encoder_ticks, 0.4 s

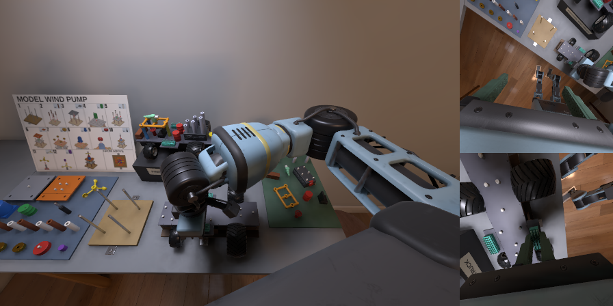R joints 109 17 -92 115 -98 89 28, 372 -13 98, -1 0 -100, -94 34 1, 15. L joints 158 46 -84 105 -50 114 -110, 367 225 464, 0 0 -100, 0 -100 0, 110. Torso joints 407. Base. Head -20 45. Camera 189 -28 535, 67 -24 -71, -34 -94 0
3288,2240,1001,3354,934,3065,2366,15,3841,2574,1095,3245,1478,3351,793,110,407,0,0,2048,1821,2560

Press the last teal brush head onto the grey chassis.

3283,2228,970,3377,873,3065,2409,0,3841,2574,1095,3246,1478,3351,793,110,407,0,0,2048,1821,2559
